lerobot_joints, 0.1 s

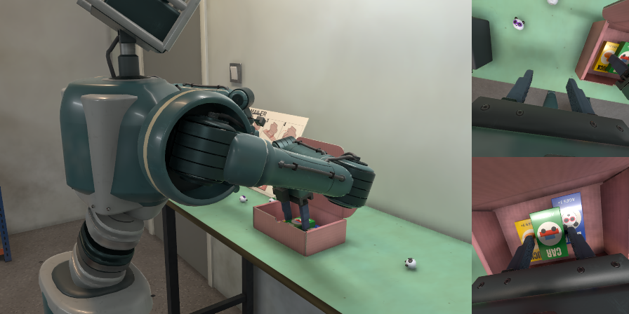R joints 71 11 -85 86 59 -88 76, 483 16 44, 21 -1 -98, -2 -100 0, 59. L joints 95 50 -95 107 93 -88 54, 446 215 152, 0 -1 -100, -3 -100 1, 59. Torso joints 377. Base. Camera -277 -779 504, 56 79 -25, 82 -58 -1
{"right_j1.pos": 70.9, "right_j2.pos": 10.7, "right_j3.pos": -84.8, "right_j4.pos": 86.4, "right_j5.pos": 59.3, "right_j6.pos": -87.6, "right_j7.pos": 76.1, "right_grip.pos": 54, "left_j1.pos": 95.3, "left_j2.pos": 50.4, "left_j3.pos": -95.0, "left_j4.pos": 107.0, "left_j5.pos": 93.0, "left_j6.pos": -87.7, "left_j7.pos": 54.5, "left_grip.pos": 54, "t1.pos": 376.7, "forward.pos": 0.0, "left.pos": 0.0, "turn_left.pos": 0.0}

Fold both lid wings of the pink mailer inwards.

{"right_j1.pos": 73.4, "right_j2.pos": 10.8, "right_j3.pos": -82.4, "right_j4.pos": 88.7, "right_j5.pos": 61.6, "right_j6.pos": -91.4, "right_j7.pos": 76.8, "right_grip.pos": 54, "left_j1.pos": 94.9, "left_j2.pos": 52.2, "left_j3.pos": -93.3, "left_j4.pos": 108.2, "left_j5.pos": 93.0, "left_j6.pos": -85.6, "left_j7.pos": 46.0, "left_grip.pos": 37, "t1.pos": 376.8, "forward.pos": 0.1, "left.pos": 0.0, "turn_left.pos": 0.0}
